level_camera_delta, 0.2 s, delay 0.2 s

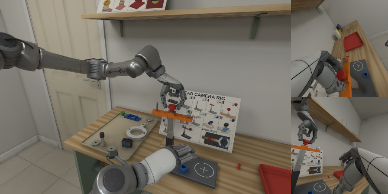R 91 400 417, 49 66 57, 76 -64 10, 104, tips 9 -10 133, 25 112 135, 6 113 135, -11 113 131. L 114 311 648, -1 100 -1, -100 -1 -1, 38, tips 14 -24 134, 26 -78 135, 7 -78 135, -11 -43 71. Base. Camera 624, 0 38 92, 100 1 0

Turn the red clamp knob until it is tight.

R500500500t500500500i500500500m500500500r500500500 L501500499501419500488t500497500i500509500m500507500r500500500 B500500500
